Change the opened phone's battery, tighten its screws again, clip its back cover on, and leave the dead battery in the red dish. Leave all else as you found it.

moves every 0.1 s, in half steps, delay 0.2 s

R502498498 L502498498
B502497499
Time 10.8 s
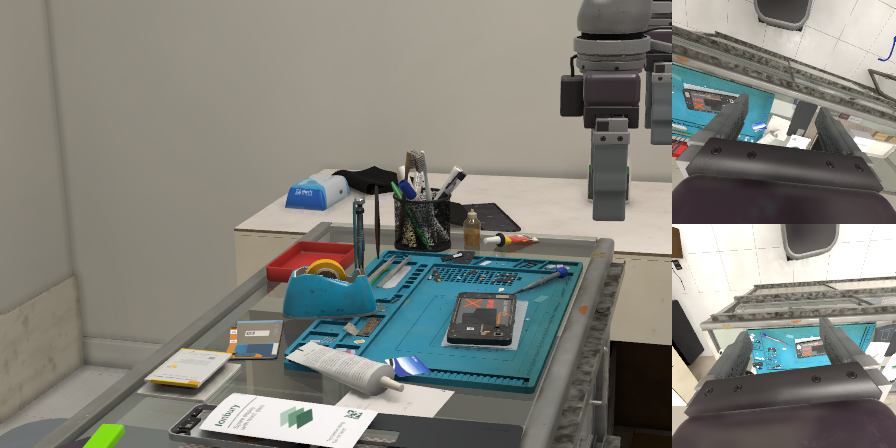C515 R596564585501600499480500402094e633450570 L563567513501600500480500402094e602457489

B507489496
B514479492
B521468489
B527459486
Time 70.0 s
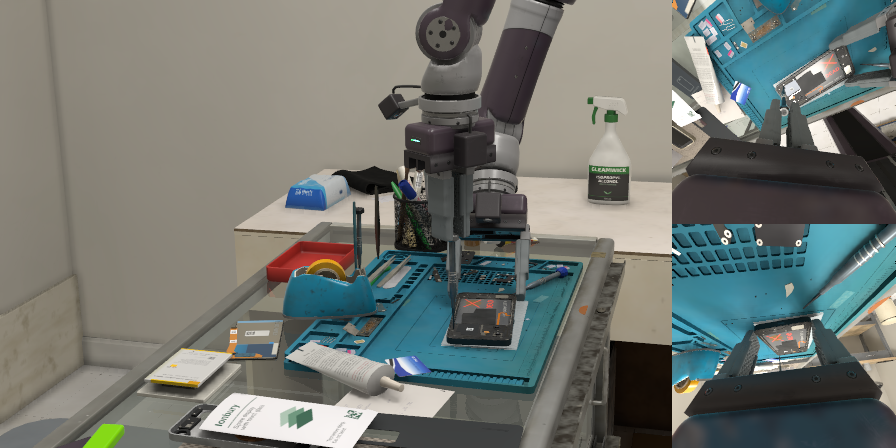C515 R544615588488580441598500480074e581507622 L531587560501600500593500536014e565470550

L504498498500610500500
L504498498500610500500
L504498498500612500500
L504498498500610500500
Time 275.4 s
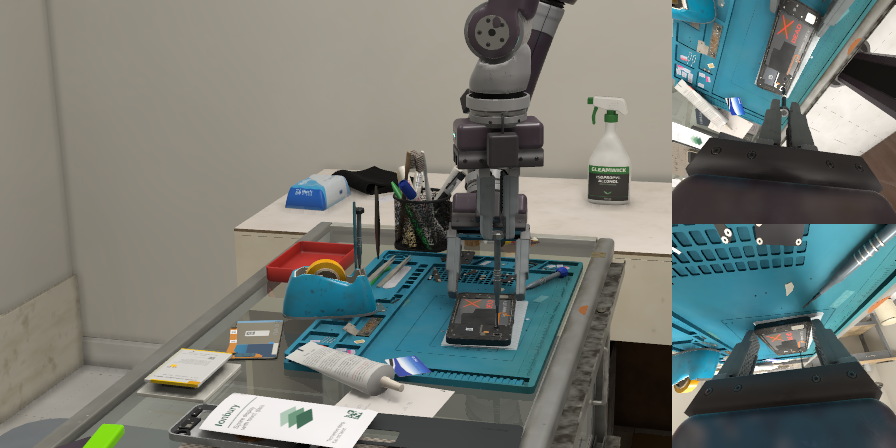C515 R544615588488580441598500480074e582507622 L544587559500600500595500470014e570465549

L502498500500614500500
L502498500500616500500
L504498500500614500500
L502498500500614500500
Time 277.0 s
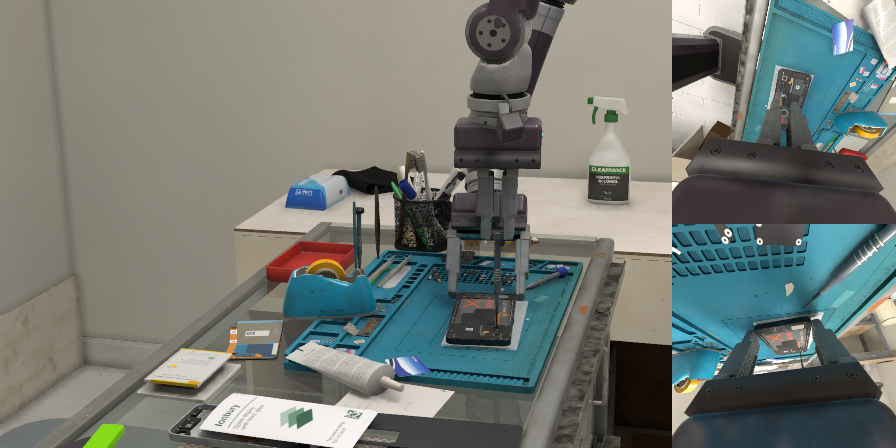C515 R544615588488580441598500480074e582507622 L543587559501600501408500539014e570466549

L504498500500616502500
L502498500500616500500
L502498500500606500500
L502498500500568500500
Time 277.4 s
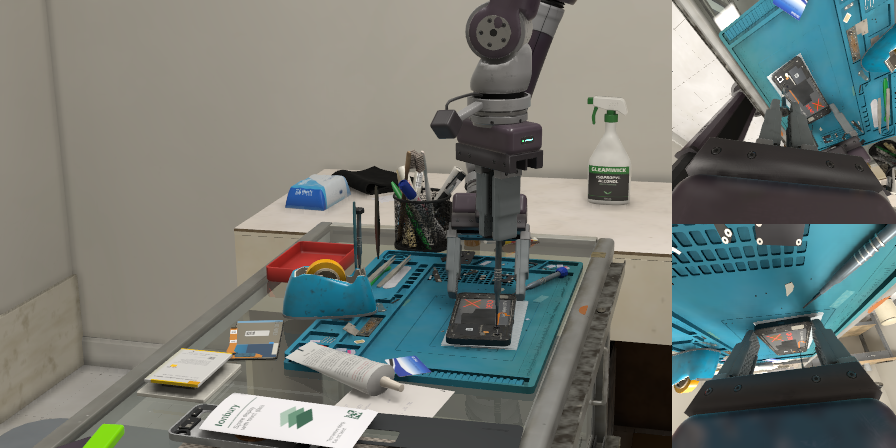C515 R544615588488580441598500480074e582507622 L544587559500600500467500594014e570466549

L502500500500526502500
hold
L504498500500500500500
hold
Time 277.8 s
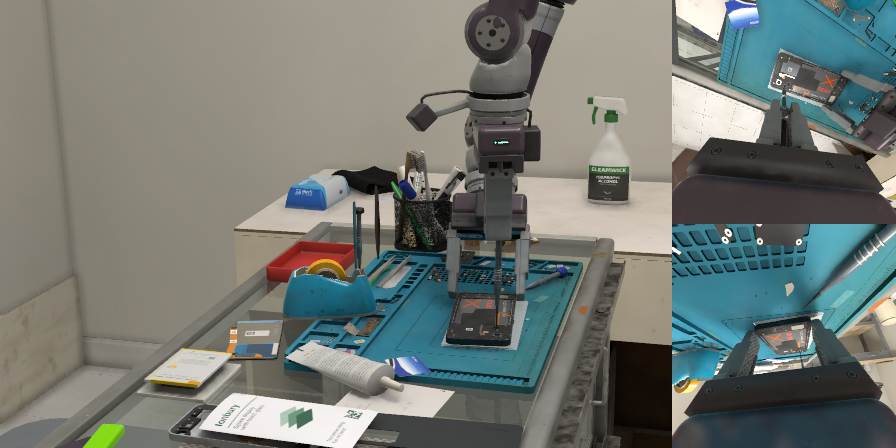C515 R544615588488580441598500480074e582507622 L543587558500600500507500600014e570466549

L502498500500502500500
hold
hold
L504500502
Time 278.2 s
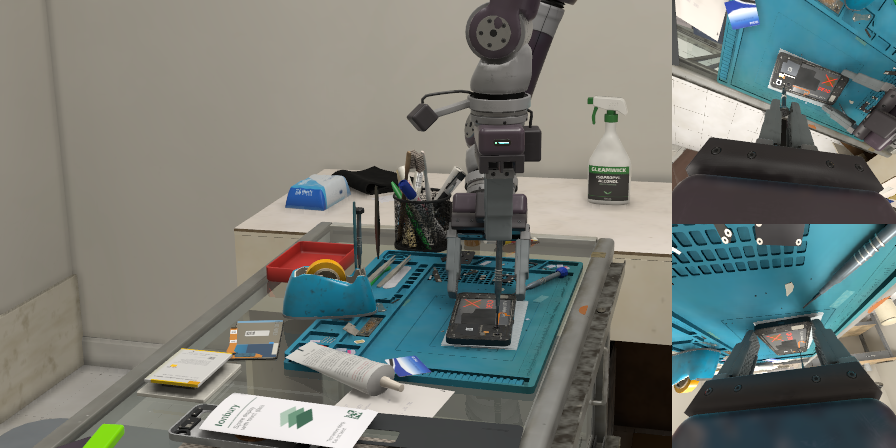C515 R544615588488580441598500480074e582507622 L544587558500600500508500600014e570466549

L504504502
L504504500
L502504500
hold
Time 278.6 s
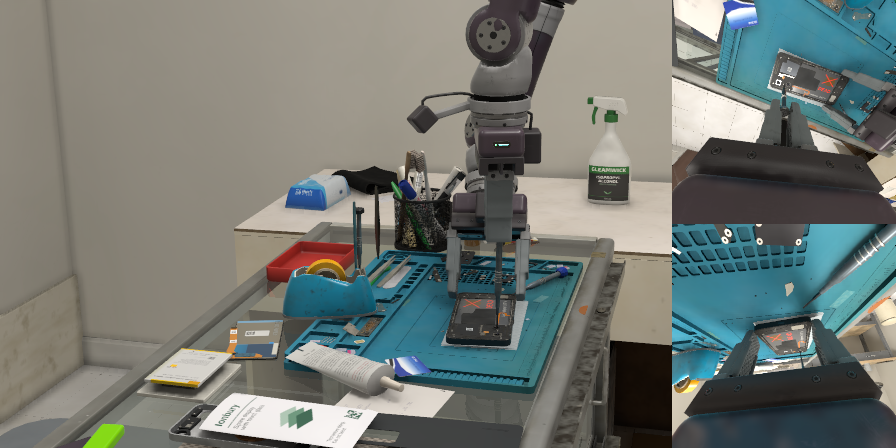C515 R544615588488580441598500480074e582507622 L544588559500600500508500600014e570466549

hold
L504498500
L504494500
hold
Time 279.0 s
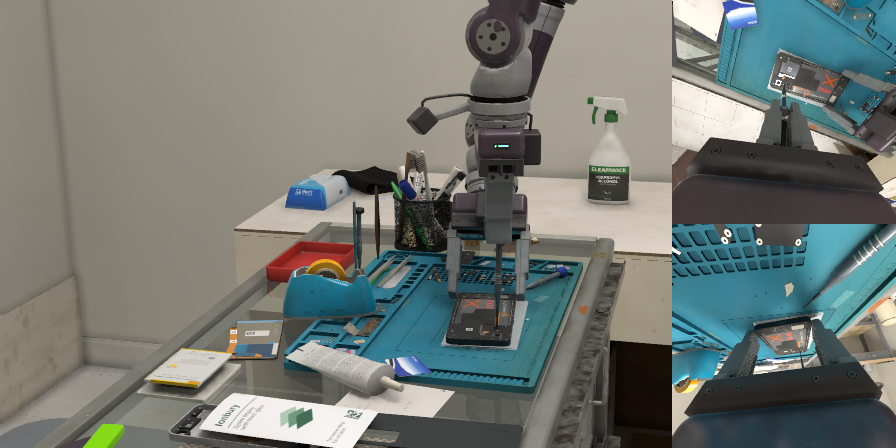C515 R544615588488580441598500480074e582507622 L544588559500600500508500600014e570466549

L502496498
L502500498
hold
L502502500
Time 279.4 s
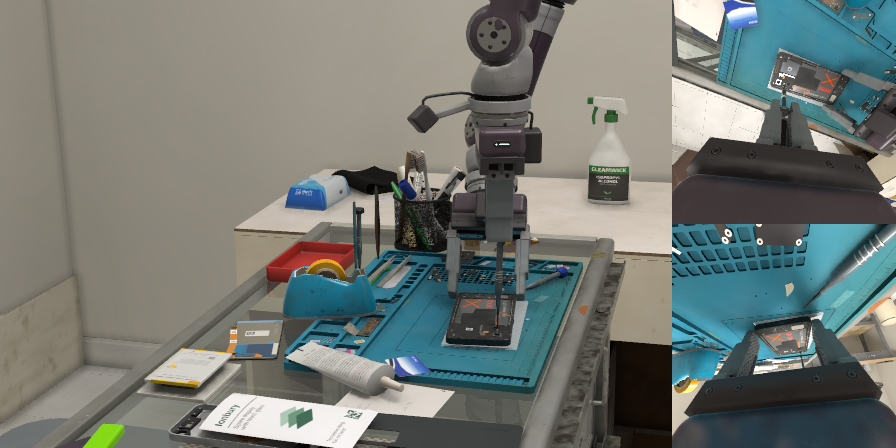C515 R544615588488580441598500480074e582507622 L544587558500600500508500600014e570466549

hold
L504500500
hold
hold
hold
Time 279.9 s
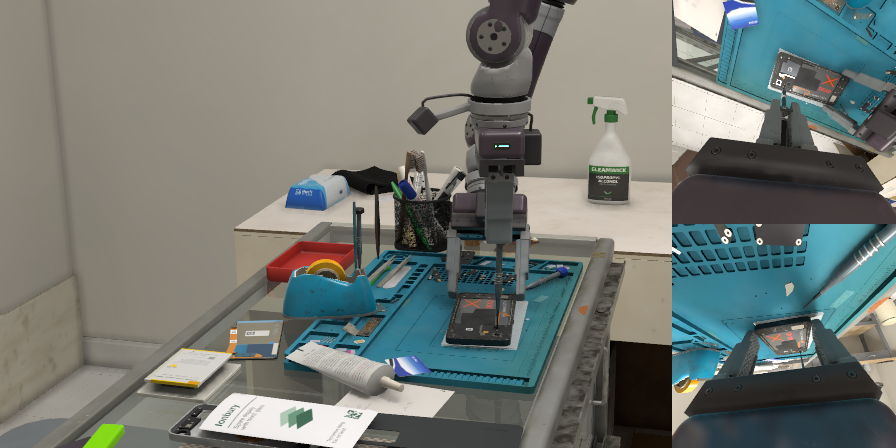C515 R544615588488580441598500480074e582507622 L544588558500600500508500600014e570466549

L502502500
L502502500500492500500
L504502500500454500500
L504502500500412500500
L502502500500390500500
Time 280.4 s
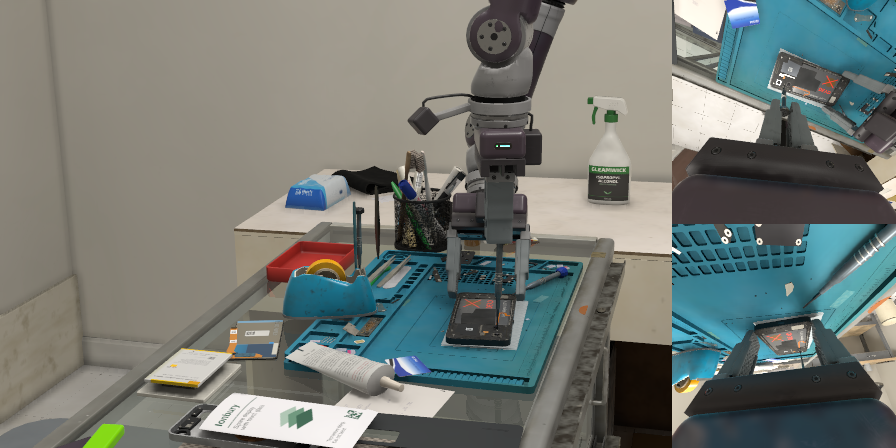C515 R544615588488580441598500480074e582507622 L544588559500600500495500600014e570466549

L502502500500386498500
L502502500500386500500
L502502500500386500500
L502502500500386500500
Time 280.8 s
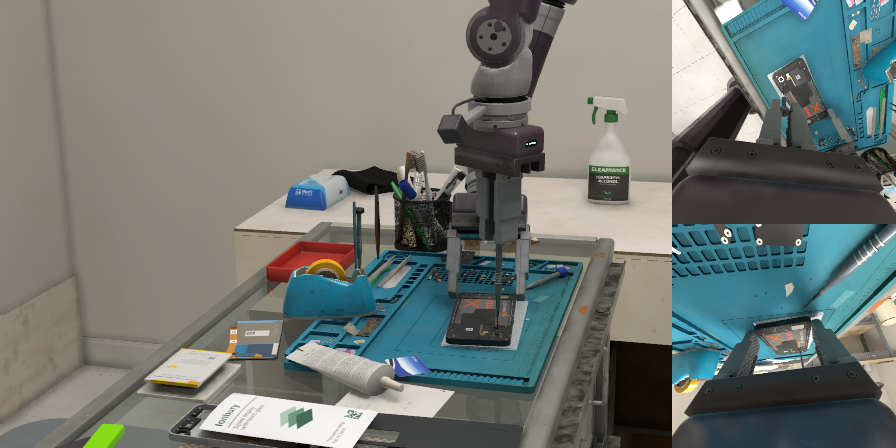C515 R544615588488580441598500480074e582507622 L544588559500600500425500566014e570466549

L502502500500384500500
L502502500500386500500
L502502500500386500500
L502502500500386500500
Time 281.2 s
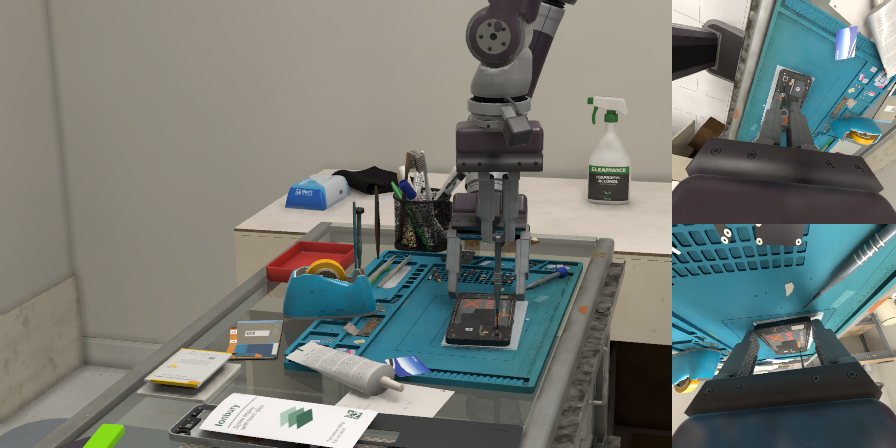C515 R544615588488580441598500480074e582507622 L544588559500600500401500490014e570466549

L502502500500386500500
L502502500500386500500
L502502500500384500500
L502502500500386500500
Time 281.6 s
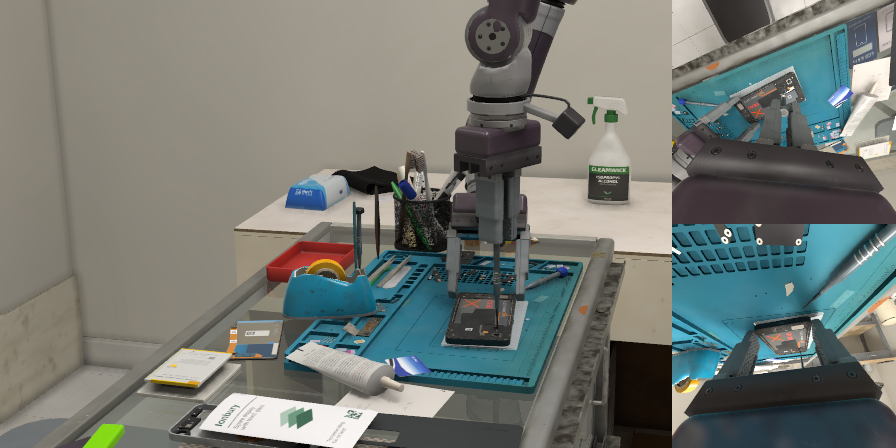C515 R544615588488580441598500480074e582507622 L544588559500600500439500421014e569466550

L502502498500386500500
L504502498500386500500
L504502498500384500500
L504502500500384500500
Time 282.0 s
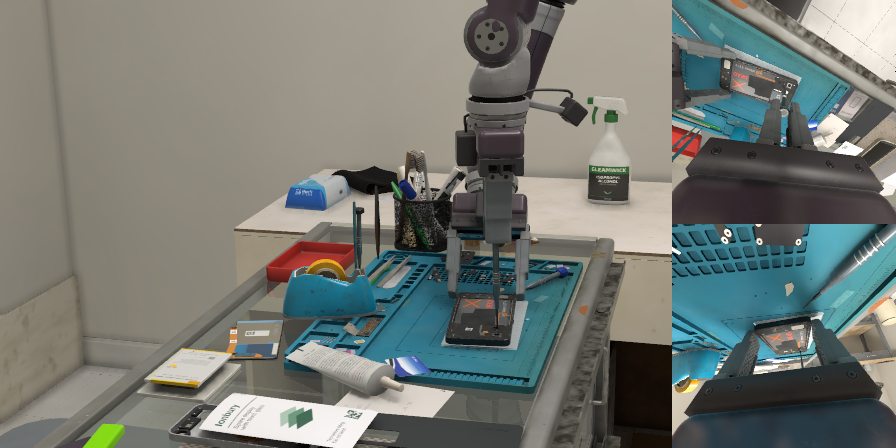C515 R544615588488580441598500480074e582507622 L543588559501600500516500401014e569466549

L504502500500386500500
L504502498500386500500
L504502498500386500500
L502502498500386500500
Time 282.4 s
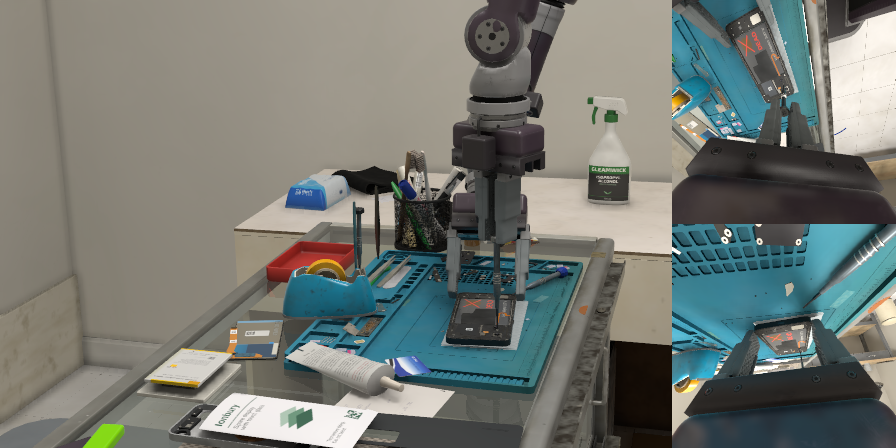C515 R544615588488580441598500480074e582507622 L544588559501600500583500445014e569466549

L502502500500394500500
L504502500500432500500
L504502500500472500500
hold
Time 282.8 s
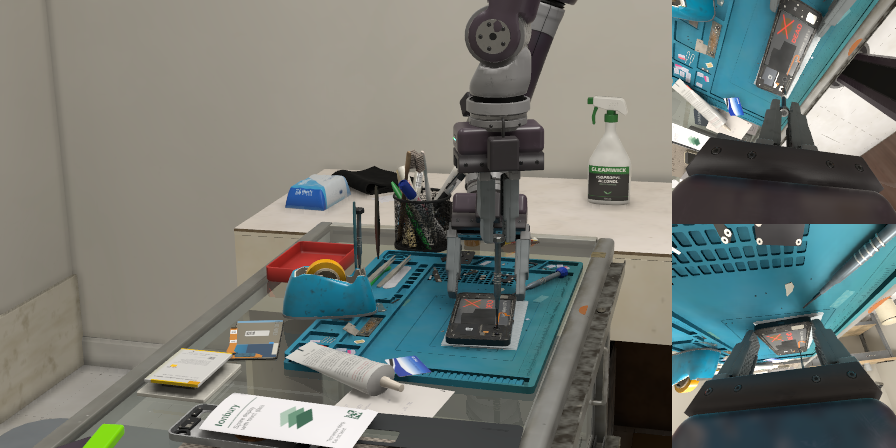C515 R544615588488580441598500480074e582507622 L544588558501600500599499511014e569466549

hold
L502500500
hold
L504498498
L506498499
L508498499
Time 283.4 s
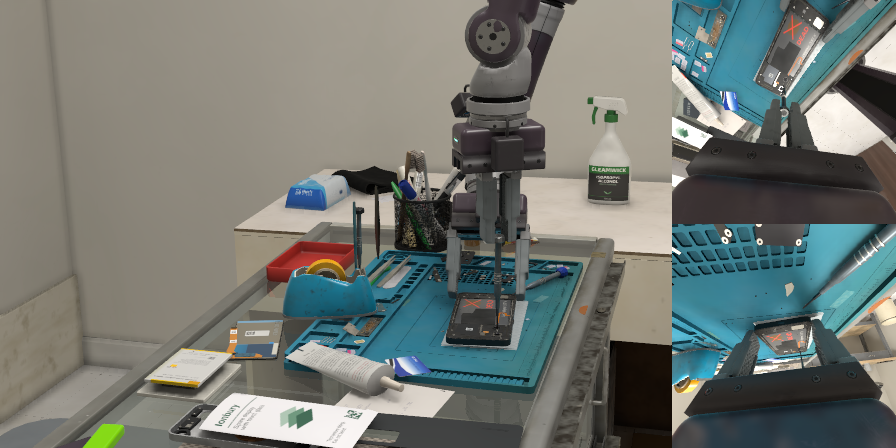C515 R544615588488580441598500480074e582507622 L544588558501600501599499514014e569466549

L510498499
L510498499
L508496499
L506494499
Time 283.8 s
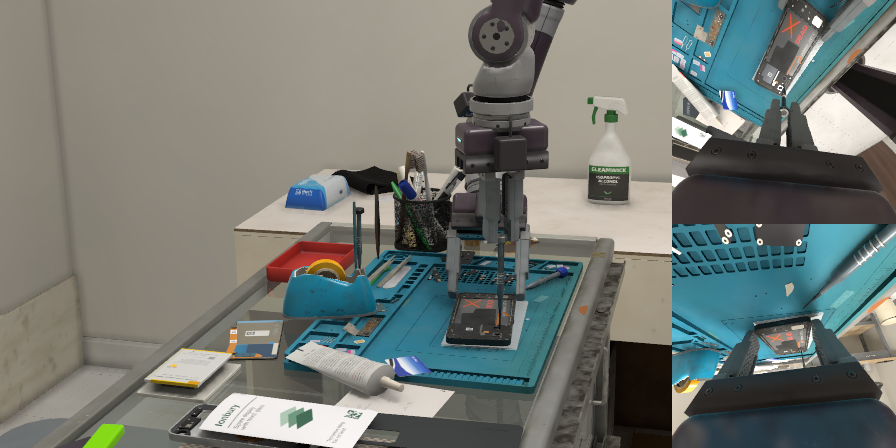C515 R544615588488580441598500480074e582507622 L545588558501600501599499514014e570466549

L506494501
L504496500
hold
L502498500
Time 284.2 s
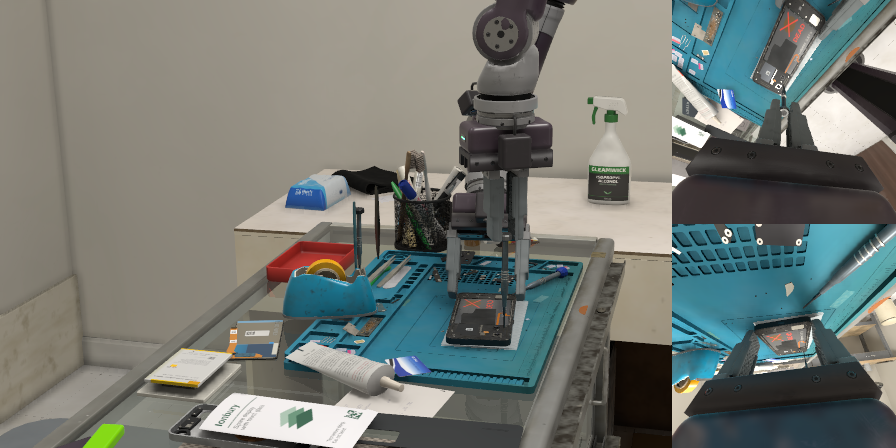C515 R544615588488580441598500480074e582507622 L546587558501600501599499514014e571465549

hold
L502498500500508502500
L502496500500546502500
L504494502500588500500
L504496502500610500500
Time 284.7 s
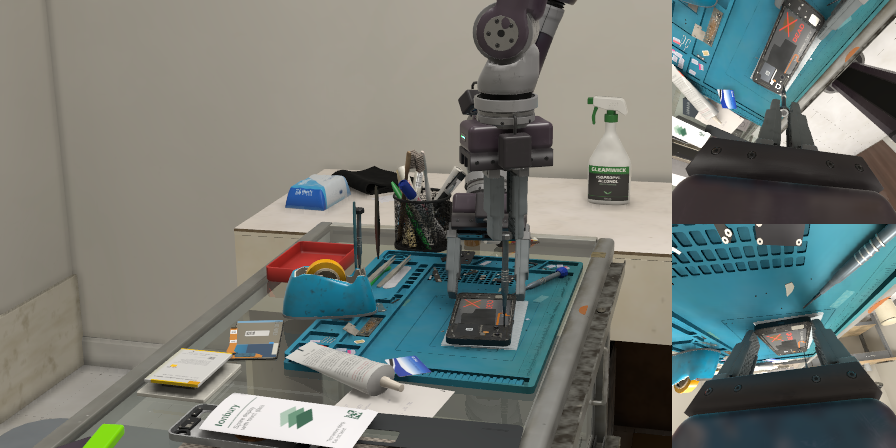C515 R544615588488580441598500480074e582507622 L546587558500600500600500508014e571465549

L502496504500614500500
L502498504500614500500
L503496506500614500500
L505498507500614500500
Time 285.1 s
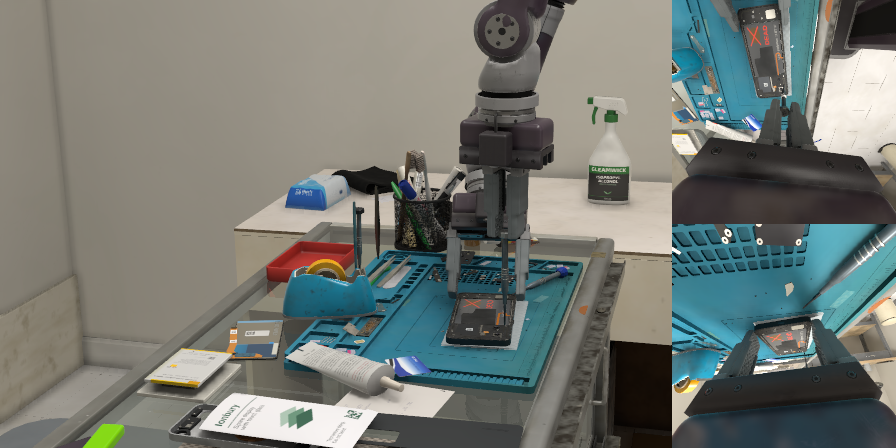C515 R544615588488580441598500480074e582507622 L546586559500600501576500436014e571465549

L503498506500614502500
L503498506500614502500
L503498506500614500500
L505498509500614500500
